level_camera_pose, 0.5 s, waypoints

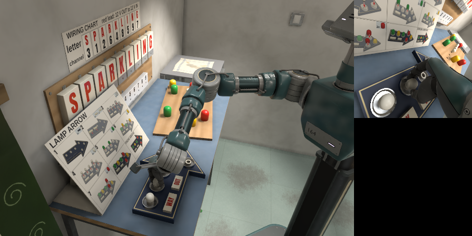R -53 701 650, -2 100 0, -33 0 94, 18, tips 2 30 122, 26 60 125, 10 67 126, -10 43 56, -22 42 51. Base. Camera 758, 2 55 83, 100 -3 0
R487675413498600500467500594018t500500500i500500500m500500500r500500500l500500500 B500500500

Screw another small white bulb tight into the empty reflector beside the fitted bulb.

R487671413499600499466500594030t509496501i499509500m498502499r500499504l500499503
